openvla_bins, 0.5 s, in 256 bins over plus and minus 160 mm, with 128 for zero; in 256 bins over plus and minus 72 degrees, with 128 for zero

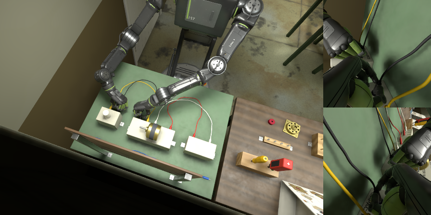R -246 17 1087, -22 83 51, 96 26 -1, 1, tips 20 34 107, 19 56 108, 7 45 63, -10 43 56, -22 42 51. L -123 59 1073, -20 84 50, 92 34 -19, 1, tips 21 -34 107, 19 -56 108, 7 -45 63, -10 -43 56, -22 -42 51. Base. Camera 1057, 2 -37 -93

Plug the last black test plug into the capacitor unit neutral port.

126 130 125 128 127 126 0 128 129 127 128 128 128 128 128 128 128 128 128 128 128 128 128 135 124 127 130 133 0 128 128 128 128 128 128 128 128 128 128 128 128 128 128 128 128 128 128
